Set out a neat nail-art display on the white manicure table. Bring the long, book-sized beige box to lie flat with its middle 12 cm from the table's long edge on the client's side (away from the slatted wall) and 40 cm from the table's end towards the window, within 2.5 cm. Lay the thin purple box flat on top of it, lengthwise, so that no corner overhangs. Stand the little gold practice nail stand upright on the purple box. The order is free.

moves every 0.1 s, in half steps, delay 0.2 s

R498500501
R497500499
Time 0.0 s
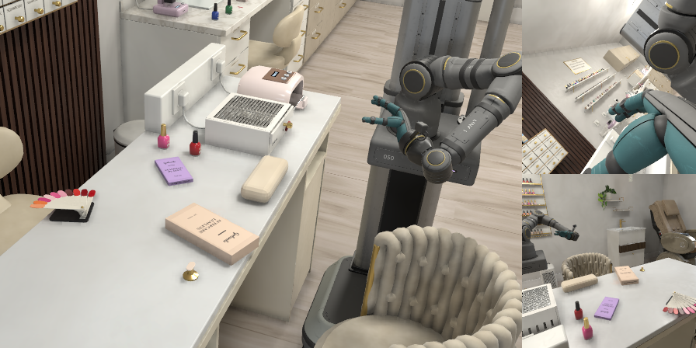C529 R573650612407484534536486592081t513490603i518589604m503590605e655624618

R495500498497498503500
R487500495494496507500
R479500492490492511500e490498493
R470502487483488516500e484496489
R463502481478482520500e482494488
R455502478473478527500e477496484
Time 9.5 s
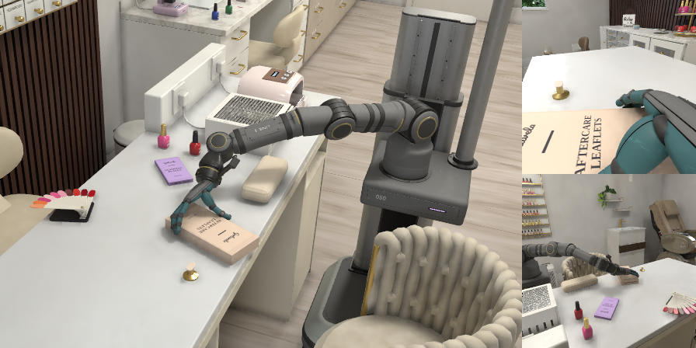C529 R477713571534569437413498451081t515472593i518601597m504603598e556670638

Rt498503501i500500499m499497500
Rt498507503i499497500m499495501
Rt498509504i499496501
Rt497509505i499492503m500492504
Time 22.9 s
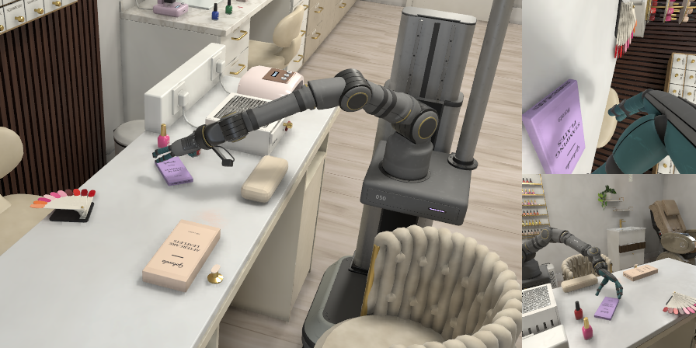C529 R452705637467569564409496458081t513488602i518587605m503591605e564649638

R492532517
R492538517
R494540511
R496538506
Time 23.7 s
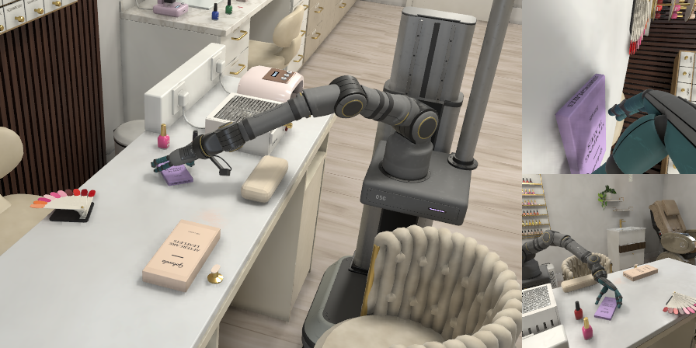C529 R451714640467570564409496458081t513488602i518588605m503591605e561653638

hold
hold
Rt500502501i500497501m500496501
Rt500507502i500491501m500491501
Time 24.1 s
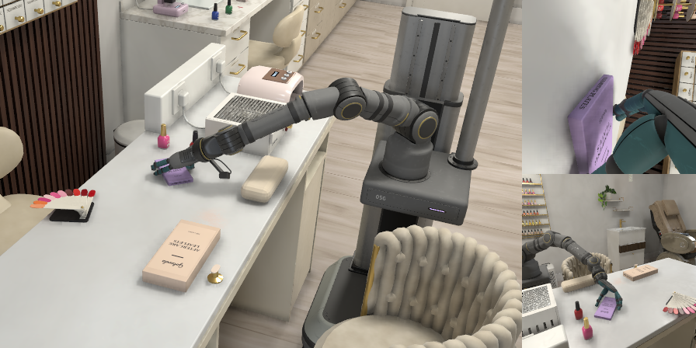C529 R451716640467570564409496458081t513488602i518588605m503591605e561655638

Rt500511502i500489500m500488500
Ri500495500m500489500
Rt500505501i500508498m500496500
Rt500501500i500505499
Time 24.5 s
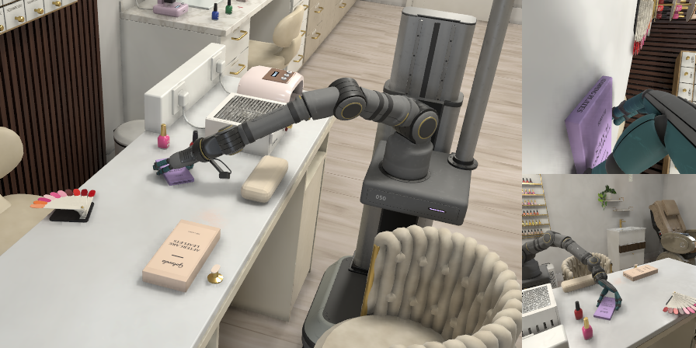C529 R451716640467570564409495458071t513496604i517578607m504581605e561655638

Rt500506501i500497500m500499500
Rt500512501i500490501m500497500
R500500500500498500500t501515501i500491501m500496500
R501498497500490500500
R505498496502478499500i500492501m500495500
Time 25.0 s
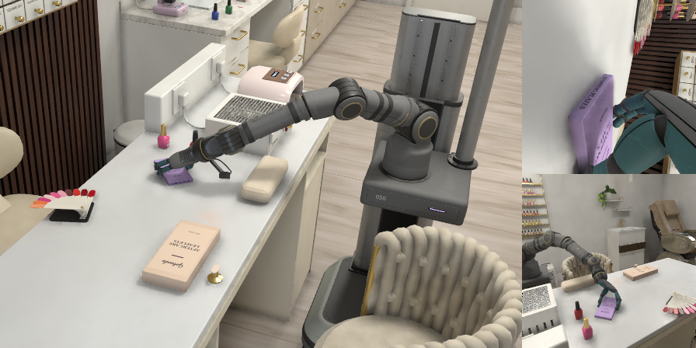C529 R451716640467570564409496458066t512500605i517580606m503578605e561655638

R507498495502466499500
R508498494500458500500t500512500i500491501
R510498493500454500500
R510498493500452500500
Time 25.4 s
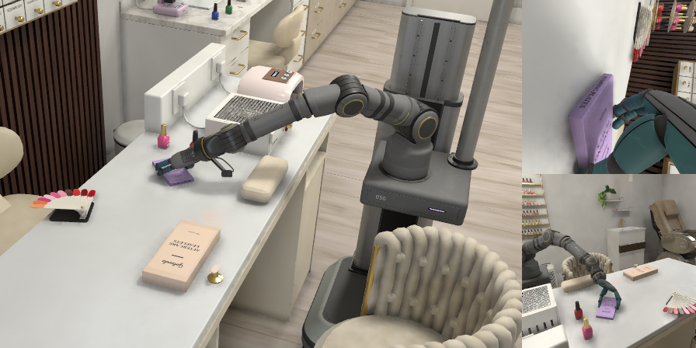C529 R451716640461569561414496449064t513501605i518580606m503576605e562652638

R510498493500450500500e504474524
R510498493500450500500e500480529
R510498493500452500500e496484530
R510500493499452498500e493490534
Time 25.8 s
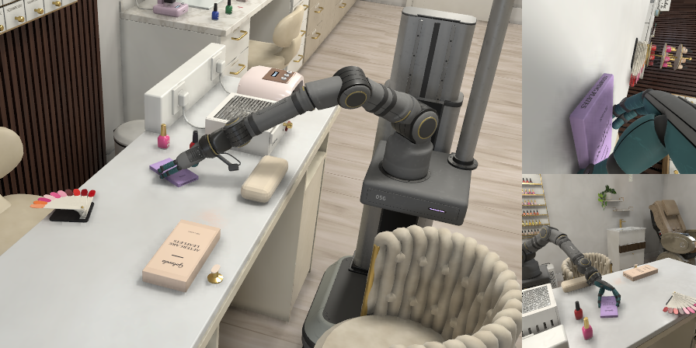C529 R452716638446569548430496428064t513502605i518579606m503576605e564647640

R510500493499452498500
R508500494499450498500
R508498494500450500500
R508500494500450500500
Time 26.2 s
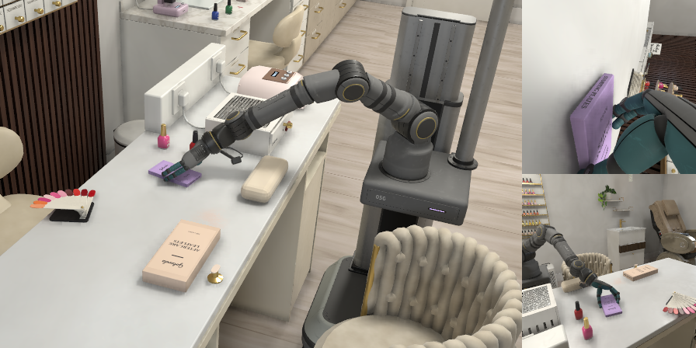C529 R453715637435569532453496412064t513502605i518579606m503576605e563645645

R508500494500452500500
R507500495500452500500
R507498495500452500500
R507498495500450500500
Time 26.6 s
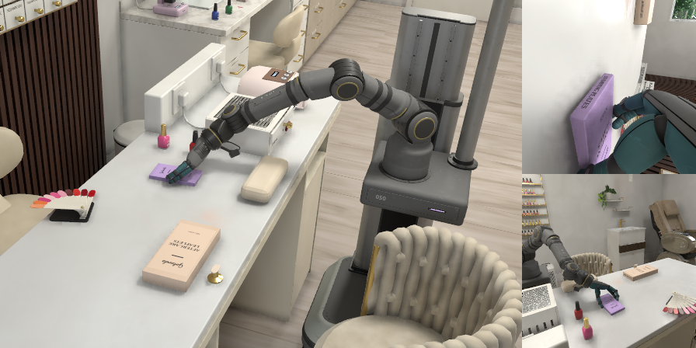C529 R454715635429569513479496402064t513502605i518579606m503576606e561647650

R507500495499450498500
R506500493499452498500
R505500496500458500500
R505500496500466500500i498491500m501497499
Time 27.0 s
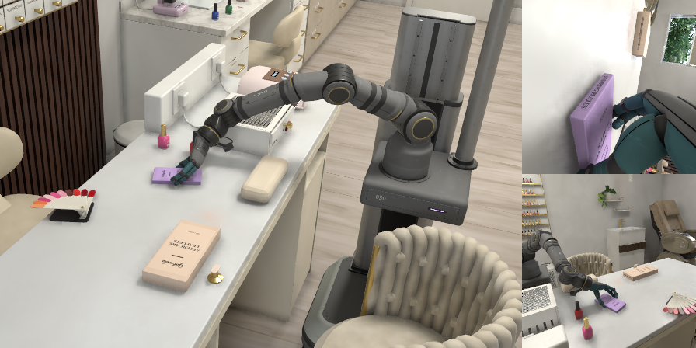C529 R455715633428569493507496400064t513502605i518579606m503576606e557652654

R504500498500478500500
hold
hold
hold
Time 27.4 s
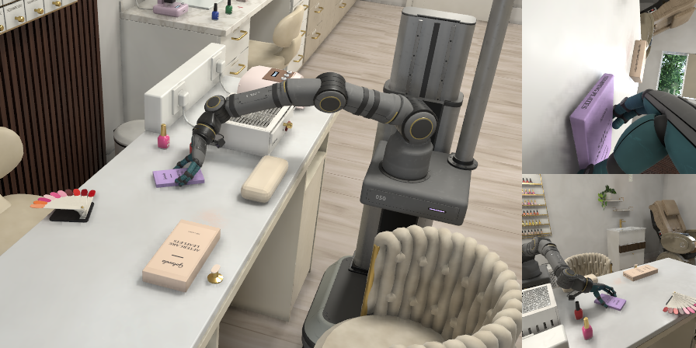C529 R456715632431569478527496404064t513501605i517579606m504576605e553660658

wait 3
R501498497
hold
hold
Rt500506500i500496500m500499500
Rt500499500i500500501m499500500
Ri500501500m500501500
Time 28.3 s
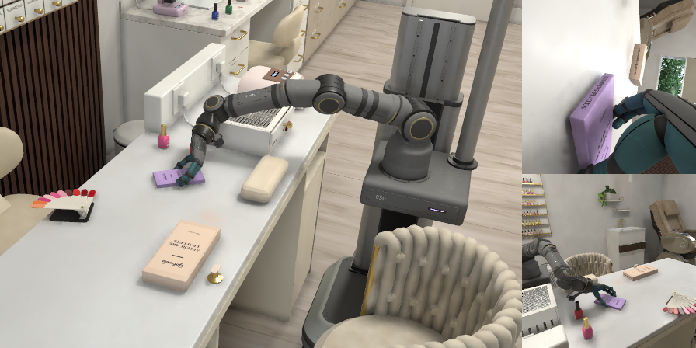C529 R456715632432569477529496404064t513501605i517579605m504576605e553661659

Rt500498500i500501500m500502500
Rt500498500i500502500m501503500
Rt500498500i500503500m500504500
Rt500492499i500507499m500511500
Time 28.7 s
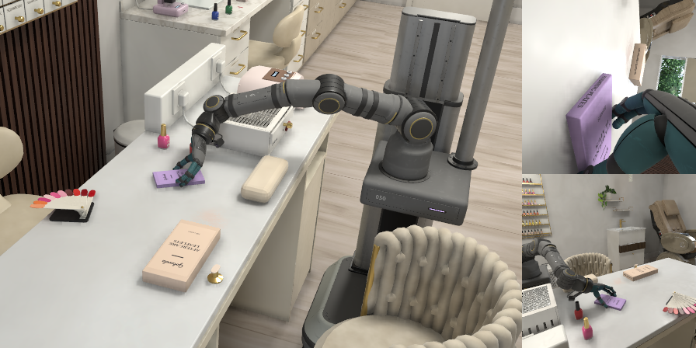C529 R456715632432569477529496404067t513499605i518581605m503577605e553661659

Rt500491498i500508498m500512500
Rt500492498
hold
hold
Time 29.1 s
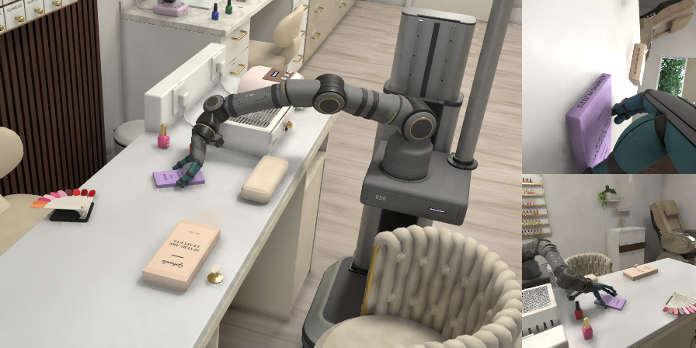C529 R456715632432569477529496404081t513492604i518589604m503587605e553661659

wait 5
R499498498
hold
hold
hold
R502482499497502499500
R503466501495506498500
R503452501481518496500
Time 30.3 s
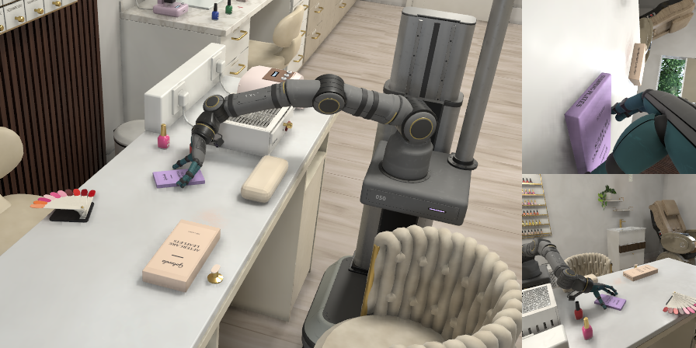C529 R456715632432569477529496404081t513488603i518590604m504591605e553661659

R503448501467530490500
R503454501455540487500
R504460500450546485500
R504468500447548484500
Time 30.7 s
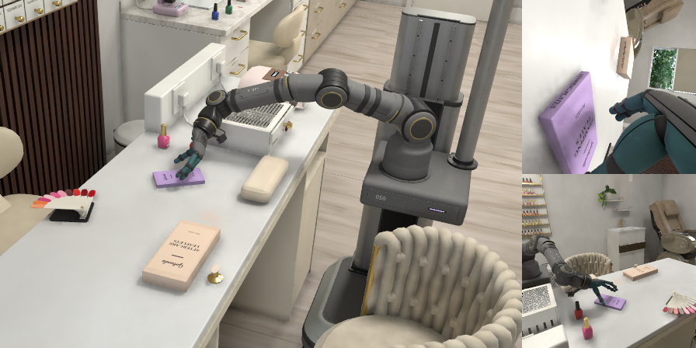C529 R456709632432569476521487403081t513488603i518590604m504591605e555656659

R506470499445548485500
R504472500445548485500
R504472500448548486500
R504474500447548484500
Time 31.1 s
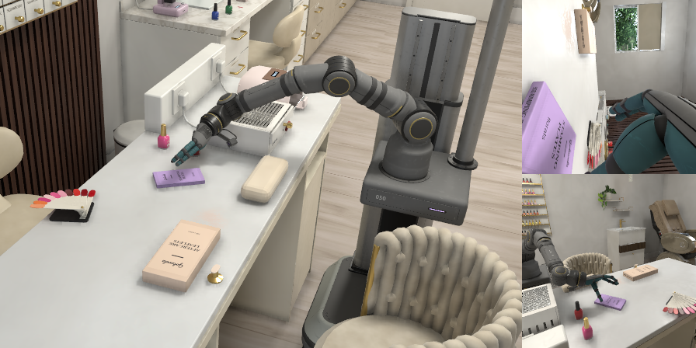C529 R456703632431567474493458409081t513488603i518590604m504591605e558647660

R504476500447548484500
R506480499447548484500
R505482498447548484500
R505486498447548484500
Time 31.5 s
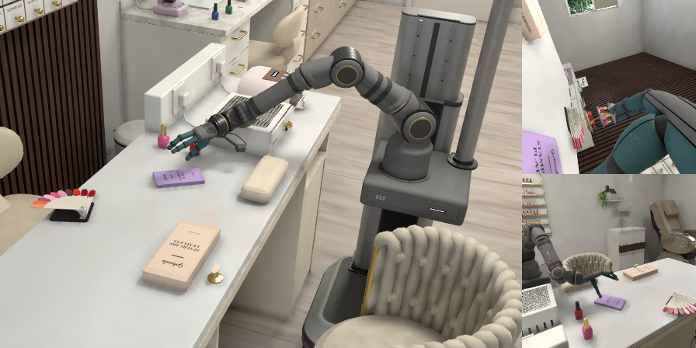C529 R457698632429565473466435432081t513488603i518590604m504591605e562641660

R504488498448550486500
R504494500448550486500
R504496500447550484500
R504500498447550484500
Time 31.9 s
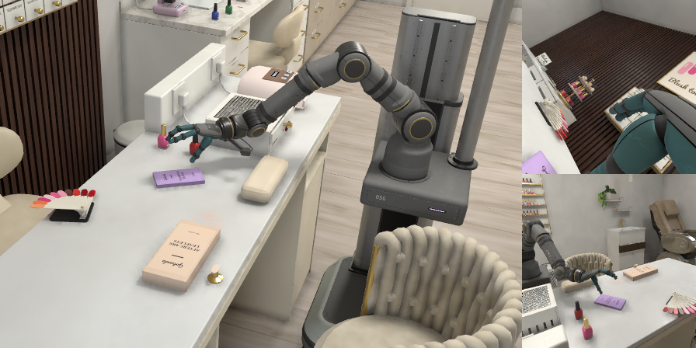C529 R458696632428563473446423466081t513488603i518590604m504591605e566637659

R504502498447550484500
R504506498447548484500
R504510500447548484500
R504514500447550484500
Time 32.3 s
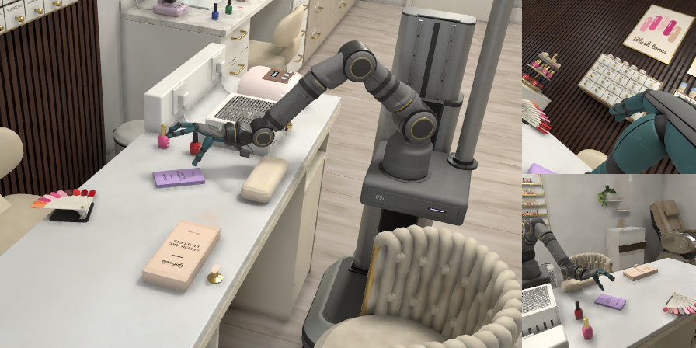C529 R458695632426562474435424506081t513488603i518590604m504591605e568635655

R504516498447550484500
R504518498448550486500
R504520498448550486500
R504522498447550484500e491514491
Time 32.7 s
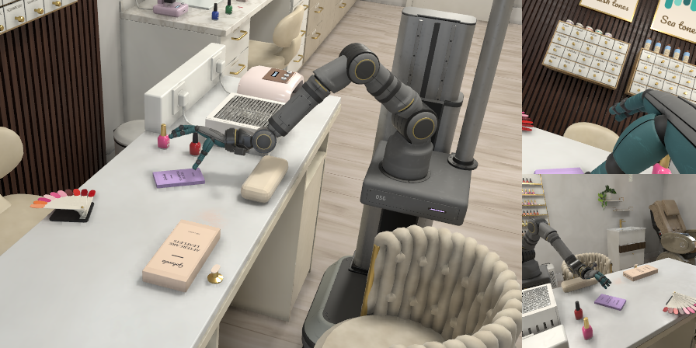C529 R459697632424561476436438546081t513488603i518590604m504591605e568636651

R504522498447550484500
R504522500447548484500
R505520498450546485500
R504516498459538487500
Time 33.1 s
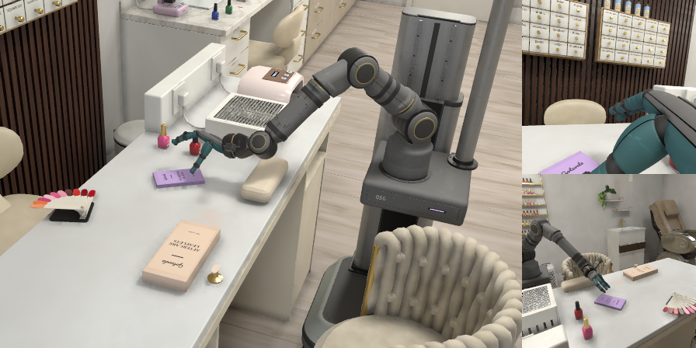C529 R459701633423560479449462577081t513488603i518590604m504591605e567638649

R502512499469528490500
R502506499482516493500
R502502499490508498500
hold
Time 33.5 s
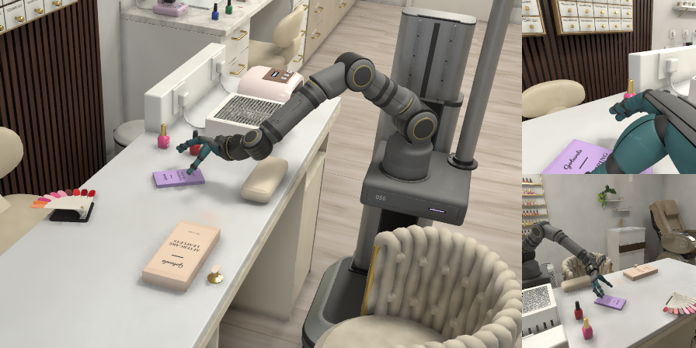C529 R460704632423561481467487593081t513488603i518590604m504591605e565640648

hold
R500500500
hold
R496504500
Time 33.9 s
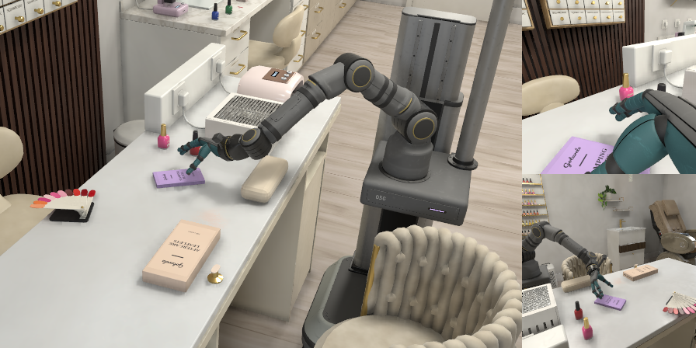C529 R460704632423561481470491595081t513488603i518590604m504591605e565641649

R488512499
R483524497502500499500
R479536496
R482540495
R488542497
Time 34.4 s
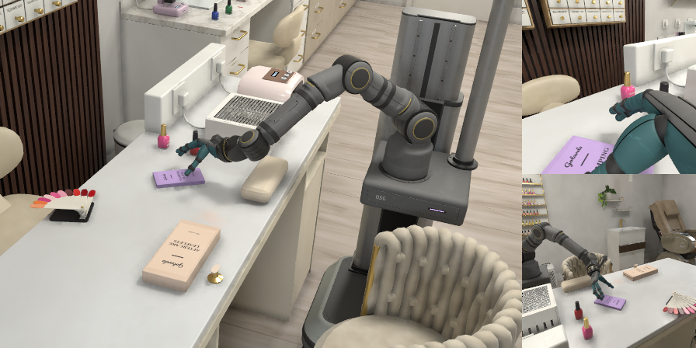C529 R458706632423561482470491595081t513488603i518590604m504591605e564643648

R495536498
R497532499
R500522500
R502514499
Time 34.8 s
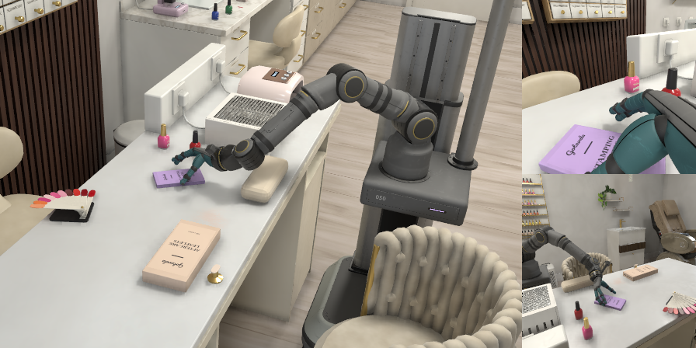C529 R456712632423562482470491595081t513488603i518590604m504591605e561648647

hold
hold
hold
Rt500503501i500496501m500497500
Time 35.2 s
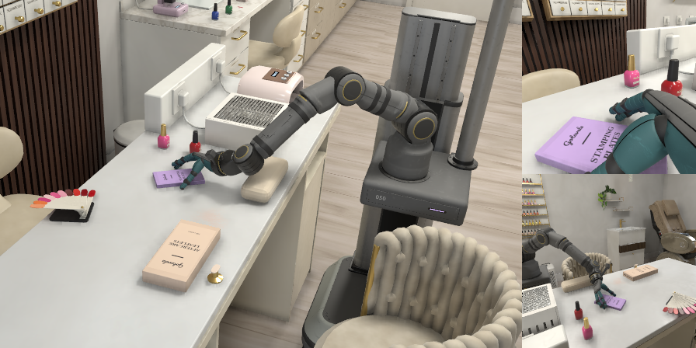C529 R456715632423561482470491595081t513488603i518590604m504591605e560649646

Rt500509502i500491501m500491500
Rt500512502i500488501m500488500
Rt500509501i500490500m500489500
Rt500506500i500497499m500494500
Rt499505500i500498500m500499500
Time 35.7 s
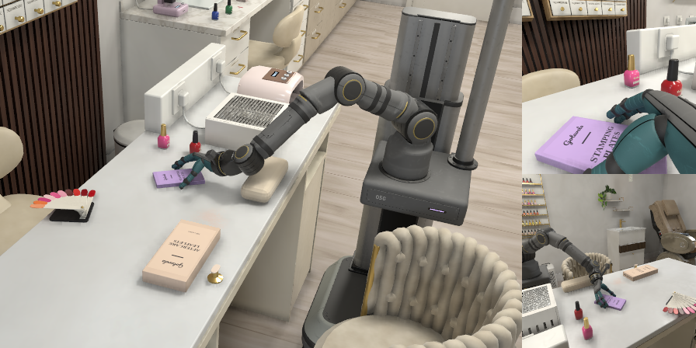C529 R456715632423561482470491595074t513495604i517580606m504583605e560649646

Ri500498500m500498500
Rt500512501i500493501m500495500
Rt500519501i500489500m500492500
Rt500519500i500490500
R500498500t500520499i500489499m500489499
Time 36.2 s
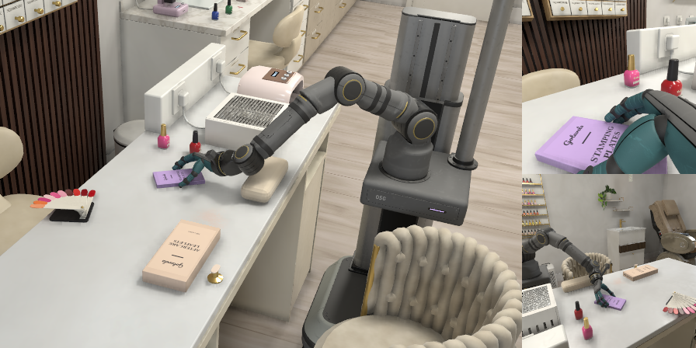C529 R456715632423561482470491595064t513500604i517574606m504579605e560649646

R500486500
R500472500
R500456500m500490500
R500450500t500518500i500490500m500491500
R499448498t500517500i500491500
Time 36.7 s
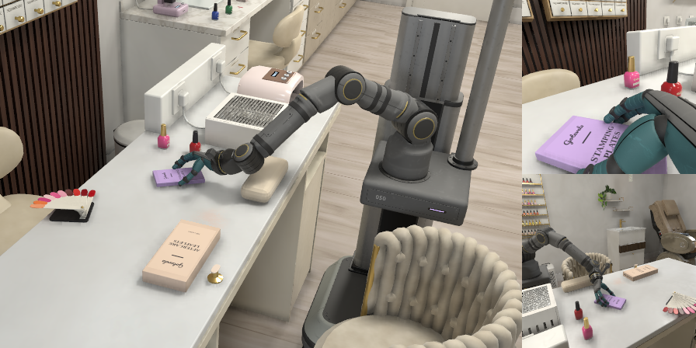C529 R456714632423562482470491595062t513501605i518573605m503578605e561649646

R500456500t500516500
R500470500t501517500
R500484500t501519500i500490500
hold
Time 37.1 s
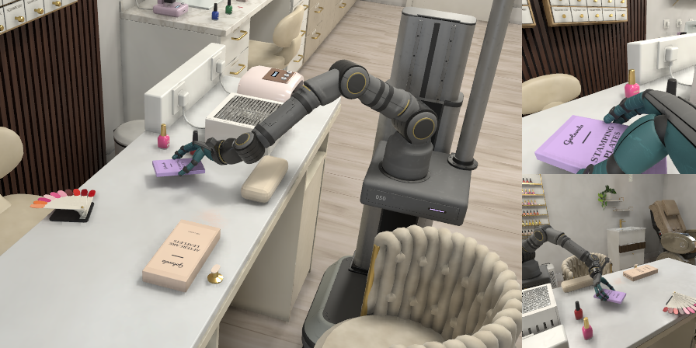C529 R456706632423561482470491595062t513501605i518573606m503578605e563645648

Rm500490499
Ri500489499
Rt500520499
R502498490500498500500
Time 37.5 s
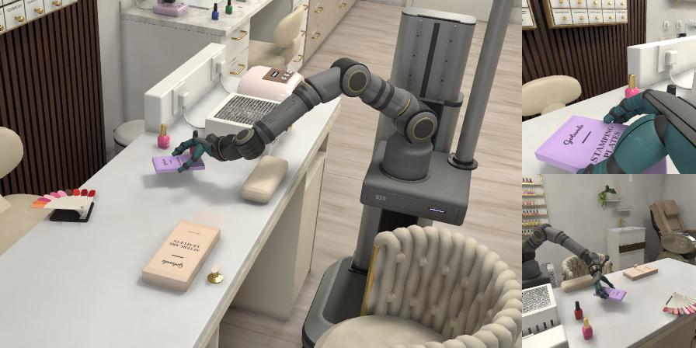C529 R456704632423562482470491595062t513501605i518573606m503578605e563644648

R505498476500492500500
R508496453500484500500
R511494427500476500500t500519500i499490500
R513492407500470500500
R517492394500466500500t500517500i500491500m501491500
